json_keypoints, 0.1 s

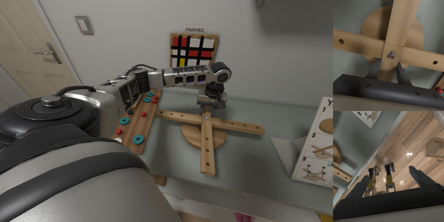R 363 -178 269, 0 0 -100, 0 -100 0, 110. L 504 249 93, 4 3 -100, -59 81 0, 40. Base. Head 49 41. Camera 95 64 474, 49 57 -66, 76 -65 0
{"right": {"points": [362.7, -178.4, 388.7, 362.7, -113.2, 268.7, 362.7, -243.2, 268.6]}, "left": {"points": [498.8, 246.0, 212.8, 485.9, 273.4, 92.9, 521.2, 225.4, 93.0]}, "base": [0.0, 0.0, 0.000], "head": [0.859, 0.721]}

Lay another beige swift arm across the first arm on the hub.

{"right": {"points": [362.5, -178.4, 388.7, 362.6, -113.3, 268.8, 362.6, -243.3, 268.6]}, "left": {"points": [498.9, 246.0, 210.0, 488.8, 269.2, 90.1, 518.1, 229.4, 90.1]}}
